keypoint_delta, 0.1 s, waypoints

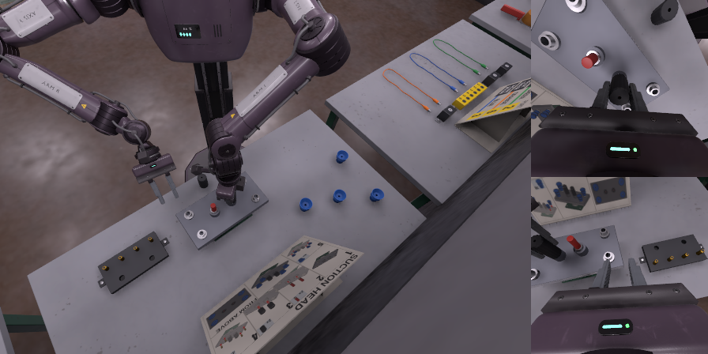R -247 766 338, 36 67 -64, -87 0 -49, 32. L -61 790 360, 0 100 0, 18 0 98, 33. Base. Camera 923, 6 88 48, 100 -6 0

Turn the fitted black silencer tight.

R498500500502499500503499499 L500499500529499500472500499 B500500500
